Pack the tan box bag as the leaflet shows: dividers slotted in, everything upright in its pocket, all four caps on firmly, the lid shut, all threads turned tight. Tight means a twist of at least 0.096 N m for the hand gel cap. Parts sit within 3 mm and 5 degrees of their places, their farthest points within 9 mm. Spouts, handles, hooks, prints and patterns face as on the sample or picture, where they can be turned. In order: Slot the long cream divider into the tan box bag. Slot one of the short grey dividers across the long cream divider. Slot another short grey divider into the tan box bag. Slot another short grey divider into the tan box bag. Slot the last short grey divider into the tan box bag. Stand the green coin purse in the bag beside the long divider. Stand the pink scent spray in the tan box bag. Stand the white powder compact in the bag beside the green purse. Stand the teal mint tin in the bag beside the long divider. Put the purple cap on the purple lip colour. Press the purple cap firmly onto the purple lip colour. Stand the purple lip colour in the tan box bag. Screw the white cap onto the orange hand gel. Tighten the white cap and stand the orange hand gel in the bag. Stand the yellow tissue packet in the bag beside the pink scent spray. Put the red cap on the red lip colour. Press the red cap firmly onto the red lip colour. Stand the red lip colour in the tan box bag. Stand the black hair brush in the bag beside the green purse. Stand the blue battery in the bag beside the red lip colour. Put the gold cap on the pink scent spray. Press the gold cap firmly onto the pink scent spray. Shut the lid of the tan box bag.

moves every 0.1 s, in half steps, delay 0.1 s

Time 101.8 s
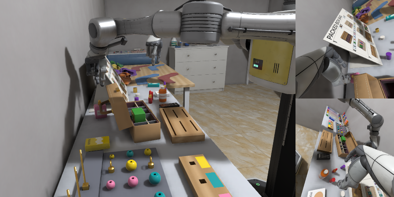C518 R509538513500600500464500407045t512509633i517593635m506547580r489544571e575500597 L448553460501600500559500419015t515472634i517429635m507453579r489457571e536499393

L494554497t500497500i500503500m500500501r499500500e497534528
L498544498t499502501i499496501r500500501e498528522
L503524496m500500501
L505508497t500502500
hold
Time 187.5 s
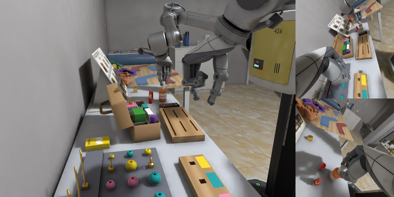C518 R517563507499600502541499591017t516534634i525568635m507567635r489546560e535480557 L533538365500600500563500422013t515470634i516429636m507453579r489457571e623468306

R502510502t501524491
R502510500t501524491
R502510500t501524491
R502506500500508500500t501524491
R502506502500520500500t501524491
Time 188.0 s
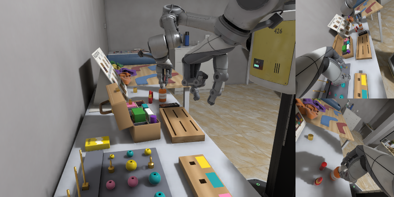C518 R517566507499600502541499591017t516534634i525568635m507567635r489546560e534482556 L533538365500600500563500422013t515470634i516429636m507453579r489457571e623468306

R501506504500534500500t501524491
R501506504500550500500t501524491
R501506504500560500500t501524492m499489496
R501506504498564500500t501524492e503504507
R501506504498564500500t501524492
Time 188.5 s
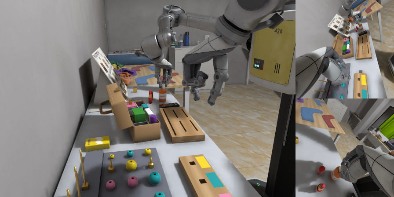C518 R517566507499600503573499568017t516534634i525568635m506567635r489546560e534482557 L533538365500600500563500422013t515470634i516429636m507453579r489457571e623468306

R501506504500564500500t501524491
R501506506500564500500t501525491m500490496e509504516
R501506506498564500500t501525491
R501506504498564500500t501525491
R501506506498564500500t501525491
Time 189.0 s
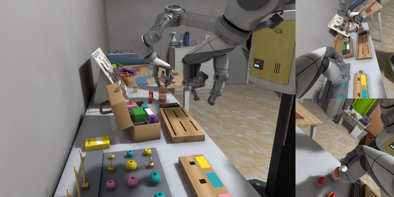C518 R517566507500600503598499517017t516534634i525567635m506566635r489546560e538482563 L533538365500600500563500422013t515470634i516429636m507453579r489457571e623468306

R501506506498564500500t500525491e521500528
R503506507498564500500t500525491
R503506505500562500500t500525491
R503506505500564500500t500525491
R503506505498564500500t500525491e532496534
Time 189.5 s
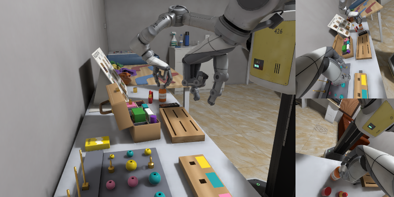C518 R517566508501600502593500462017t516534634i525567635m506566635r489546560e545481572 L533538365500600500563500422013t515470634i516429636m507453579r489457571e623468306

R503506507498564500500t500525491
R503506505498564500500t500525491
R503506505498564500500t500525491
R503506505498564500500t500525491e543492534
R503506505500564500500t500525491
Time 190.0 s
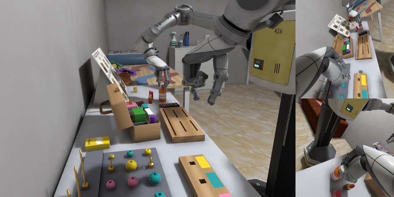C518 R517566508502600501561499421017t516534634i525567635m506566635r489546560e554480579 L533538365500600500563500422013t515470634i516429636m507453579r489457571e623468306

R506506503500564500500t500525491
R506506503498564500500t500525491
R506506503498564500500t500525491e544488524
R506508503500562502500t500525491
R506506503500556502500t500525491
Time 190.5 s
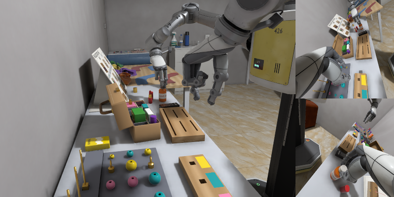C518 R517566508502600499503499400017t516534634i525568635m506566635r489546560e568476588 L533538365500600500563500422013t515470634i516429636m507453579r489457571e623468306

R506506501500544500500t500525491
R506504501500530500500t500525491
R504498501t500525491m500491497
R504492501t500525491
R502488500t500525491
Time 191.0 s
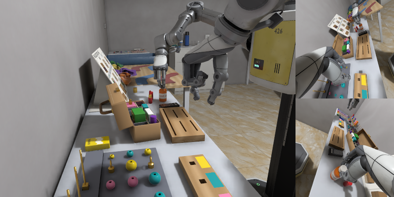C518 R517566509502600499475499403017t516534634i525568635m506567635r489546560e573475591 L532538365500600500563500422013t515470634i516429636m507453579r489457571e623468306

R502488500t499524491m500490496
Rt499524491
Rt499524491
Rt499524491
Rt499524491
Rt499524491
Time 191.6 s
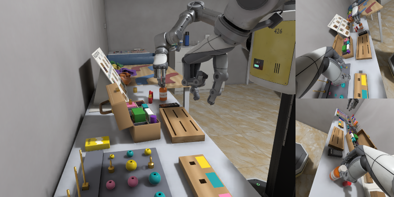C518 R517564509501600499475499403017t516534634i525568635m507567635r489546560e574475591 L533538365500600500563500422013t515470634i516429636m507453579r489457571e623468306

Rt499524491
Rt499524491
R502498498t499524491
Rt499524491
R502498498t499524491
Rt499524491
Rt499524491
Rt499524491
R502498500500498500500t499524491
R502498500500488500500t499524491
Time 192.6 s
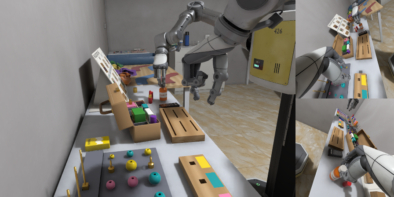C518 R517564508502600499476499403017t516534634i525568635m507567635r489546560e574475591 L533538365500600500563500422013t515470634i516429636m507453579r489457571e623468306

R502498500500474500500t499524491
R500498500500456500500t499524491
R500498498500442500500t499524491e452504475
R500498498498436500500t499524491m499489495
R500498498500436500500t499524491
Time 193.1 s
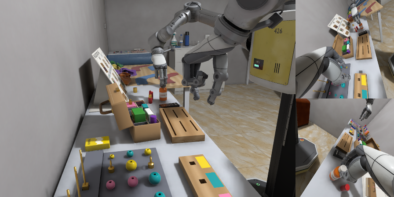C518 R517564508501600499516499401017t516534634i525568635m507567635r489546560e566476587 L532538365500600500563500422013t515470634i516429636m507453579r489457571e623468306

R500498498500436500500t499524491
R500496498500436500500t499524491m500490496e444508461
R500498498500434498500t499524491i499487495
R500498500502434500500t499524491
R502500500502436500500t499524491
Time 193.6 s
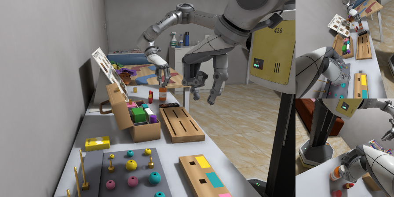C518 R517564508502600499564498423017t516534634i526568635m506567635r489546560e555478580 L533538365500600499563500422013t515470634i516429636m507453579r489457571e623468306

R502498500502438500500t499524491i497488496e453508457
R500498498502450500500t499524491
R500500498502464500500t499524491
R502506500502480500500t499524491
R502510502t499518494i498490497m500492497
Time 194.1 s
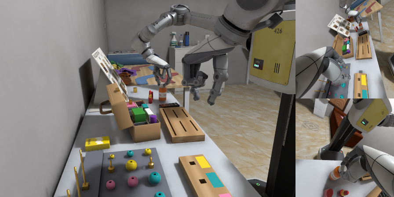C518 R517564507501600500591499458017t516534634i526568635m507567635r489546560e546480572 L532538365500600500563500422013t515470634i516429636m507453579r489457571e623468306

R502508502t499506498i500497499m500497499
Rt500499500i500501500m500501500
hold
Ri500501500m500501500
Rt500500499i500501500m500501500
Rt500498500i500503500m500503500
Rt499494500i500506500m500507500r500499503
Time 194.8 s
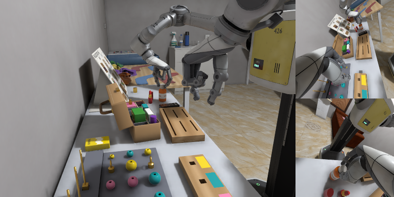C518 R516566508501600501591499459022t516532633i526570635m507569636r489546560e545481571 L532538365500600500563500422013t515470634i516429636m507453579r489457571e623468306

Rr500498506
Ri500502500m500503499r500497507
R502498500500498500500r500498507
R502498500500486500500i499499500
R502498500500470500500r500500503e482500478
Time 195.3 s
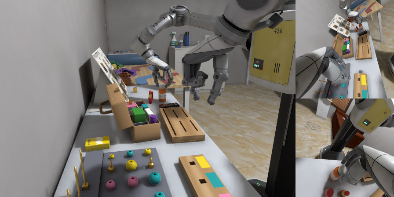C518 R517566508501600501593499463033t515526634i526575635m507575635r489543570e544481571 L533538365500600500563500422013t515470634i516429636m507453579r489457571e623468306

R502498500500452500500
R502498498500440500500
R502498498500434500500e469502460
R502498498500432500500
R504498499502432502500
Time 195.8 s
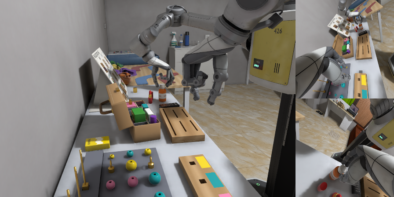C518 R516566508501600501599499515032t515526634i525575635m507575635r489543571e538481563 L532538365500600500563500422013t515470634i516429636m507453579r489457571e623468306

R504498499502432502500
R502498500500432500500e483498472
R502498500500432500500
R504498501500434500500
R504500501502434502500
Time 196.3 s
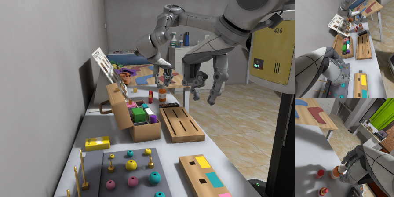C518 R517566507500600501576499565032t515526634i525575635m507575635r489543571e535481558 L533538365500600500563500422013t515470634i516429636m507453579r489457571e623468306

R504500501500432502500e496500491
R504498501500434500500
R504498501500448500500
R504498501500462502500
R502498502500480502500
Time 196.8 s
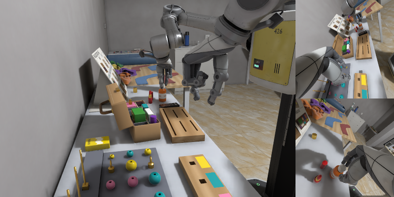C518 R517566507499600501527500596033t515526634i525575635m507575635r489543571e534482557 L533538365500600500563500422013t515470634i516429636m507453579r489457571e623468306

hold
R502500502500500500500
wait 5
R502500502
hold
hold
R502498502
hold
hold
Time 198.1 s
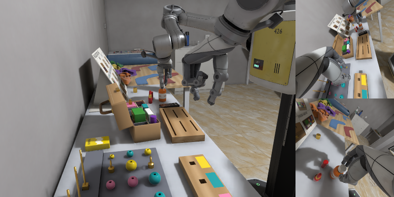C518 R517566507499600501525500597033t515526634i525575635m507575635r489543571e535482558 L533538365500600500563500422013t515470634i516429636m507453579r489457571e623468306

R499500504502500498500e496496491
R499500508507500495500i500499500e493490484
R499498508t501504500i500496500m500496500e496488489
Rt501507501i500492501m500493501
Rt502510501i500490501m500490501
Rt502510500i500495499m500491500
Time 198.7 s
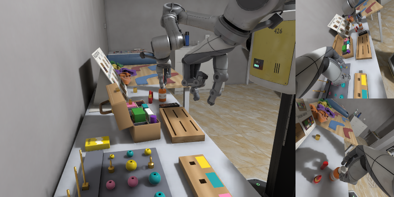C518 R517566509501600504525496597023t515531634i525569636m507570635r489543571e534480556 L532538365500600500563500422013t515470634i516429636m507453579r489457571e623468306

Rt500500499i500498499m500498500
Rt501512496i499492497m500496497r500500499
Rt502522492i498487496m500491495r500500497
Rt503530489i498484495m499488494
Rt503528490r500500497
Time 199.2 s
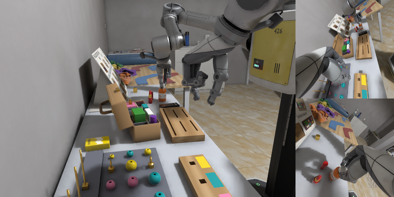C518 R517566509501600504525496597017t516533634i526566635m507566635r489543569e534480556 L532538365500600500563500422013t515470634i516429636m507453579r489457571e623468306

Rt503528490i497485495r500500497
R502504500t503527490m500488495r500500497
R502508500500502500500t503527490r500501497
R502508500500514500500t503527490r500501497
R502508502500528500500t503527490r500501497
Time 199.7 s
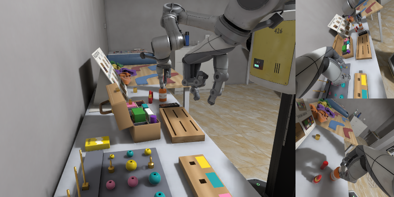C518 R517566508501600504525496597017t516533634i526566636m507566635r489544565e534480556 L533538365500600500563500422013t515470634i516429636m507453579r489457571e623468306

R499508504500544500500t503527490
R499508504498558500500t503527490r500501498
R499508504498564500500t503527490
R499508504500566500500t503527490r500502499e501504504
R499508504500566500500t503527490e503502507
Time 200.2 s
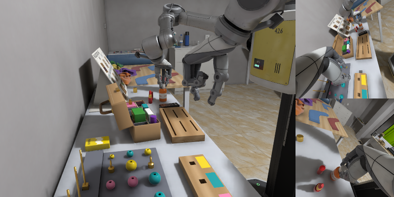C518 R517566508502600503566496575017t516533634i526566636m507566635r489545561e534481556 L533538365500600500563500422013t515470634i516429636m507453579r489457571e623468306

R499508504500568500500t503527490e506502511
R501508504498566500500t503527490
R501508506498566500500t503527490
R501508506500566500500t503527490
R499508506500568500500t503527490e517504528
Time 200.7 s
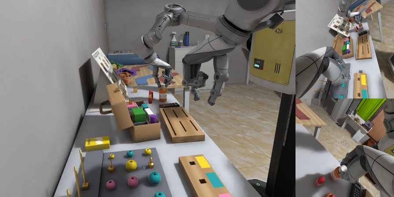C518 R517566508503600501597496526017t516533634i526566636m507566635r489547560e537481561 L533538365500600500563500422013t515470634i516429636m507453579r489457571e623468306

R499508504500566500500t503527490e521502530
R501508506498566500500t503527490e525500533
R501508504498566500500t503527490
R501508504500568500500t503527490
R503508505500568500500t503527490
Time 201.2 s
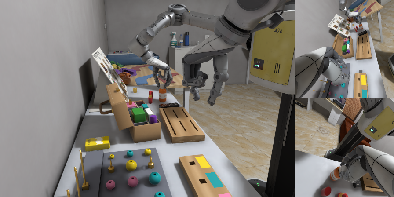C518 R517566508504600499594496467017t516533634i526566636m507566635r489547560e544480570 L533538365500600500563500422013t515470634i516429636m507453579r489457571e623468306

R503508505498566502500t503527490e540496540
R503508505498566502500t503527490e542492538
R503508505500566500500t503527490
R503508505500566500500t503527490m499489495
R503508505498566500500t503527490
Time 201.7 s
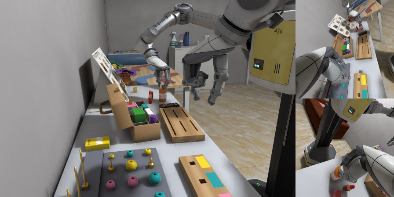C518 R517566508502600498560497420017t516533634i526566636m507566635r489547560e556478580 L533538365500600500563500422013t515470634i516429636m507453579r489457571e623468306

R503508505498566500500t503527490e547490533
R503508505500566500500t503527490
R503508505500566502500t503527490i497484494
R503508505500568502500t503527490
R503510505500568500500t502527490e542484518
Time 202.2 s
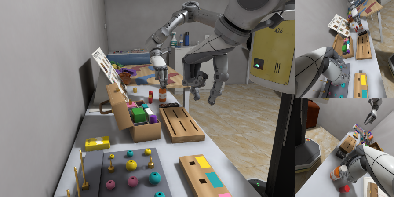C518 R517567509500600497505497400016t516534634i526566636m506566634r489547560e569475588 L533538365500600500563500422013t515470634i516429636m507453579r489457571e623468306

R503510505500564500500t502527490
R504508503500552502500t502526490
R504506501498538502500t502526490m500489496e521518516
R504502503498520502500t502527490
R504496503498508500500t502527490
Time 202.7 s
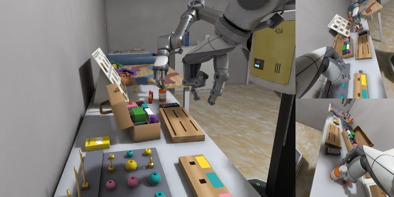C518 R517567509499600497460497408016t516533634i526566636m506566634r489547560e576475592 L533538365500600500563500422013t515470634i516429636m507453579r489457571e623468306

R504492501t502527490
R502488500t502527490
Rt502527490
Rt502527490
Rt502527490
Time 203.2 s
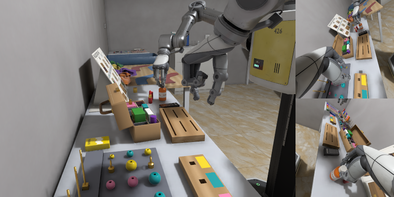C518 R517565509499600497459497409016t516533634i527566636m506566635r489547560e578474593 L533538365500600500563500422013t515470634i516429636m507453579r489457571e623468306

Rt502527490
Rt502527490
R504498499t502527490
Rt502527490
Rt502527490
Rt502527490
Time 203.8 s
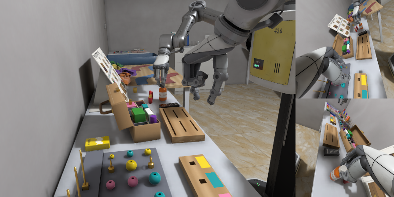C518 R517565509499600497459497409016t516533634i527566636m506566635r489547560e578474593 L532538365500600500563500422013t515470634i516429636m507453579r489457571e623468306

Rt502527490
Rt502527490i496483494
R500498498t502527490
Rt502527490
Rt502527490
Rt502527490
Rt502527490
R502486502500498500500t502527490
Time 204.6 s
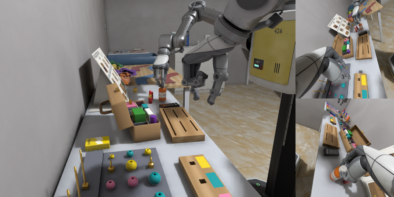C518 R517565509499600497459497409017t516533634i525566636m506566635r489547560e577474592 L532538365500600500563500422013t515470634i516429636m507453579r489457571e623468306

R501466506502492500500t502527490
R497454516502480500500t501527490
R493454525502464500500t501527490
R490460535502454500500t501527490
R486466544500448498500t501527490
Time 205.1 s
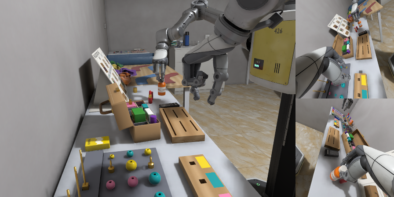C518 R516557513499600498476498403017t516533634i525566636m506566635r489547560e579472593 L533538365500600500563500422013t515470634i516429636m507453579r489457571e623468306

R482474552500446498500t501527490
R482480556500446498500t501527490
R481486560502446498500t501527490e457496478
R481490562502448498500t501527490
R479494561503448496500t501527490
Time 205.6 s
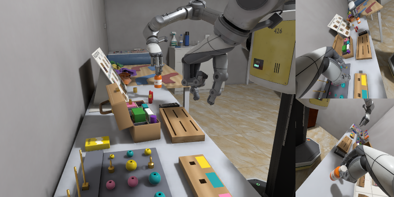C518 R511551527500600498524498403017t516533634i525566636m506566635r489547560e572472589 L532538365500600499563500422013t515470634i516429636m507453579r489457571e623468306

R478500563503448496500t501527490
R479506561502448498500t501527490
R481510562502448498500t501527490
R483514560502446498500t501527490e447512468
R484520554502446498500t500527490e447514466
